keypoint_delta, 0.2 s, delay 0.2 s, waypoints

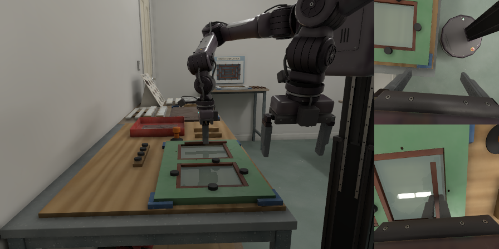R 63 277 909, 0 100 0, -2 0 100, 10. L 229 187 528, 0 98 20, 100 0 2, 110. Camera 330, 0 23 97, 100 2 0

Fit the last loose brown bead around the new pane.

R497501501500501509500501489 L500500500500499502500499502
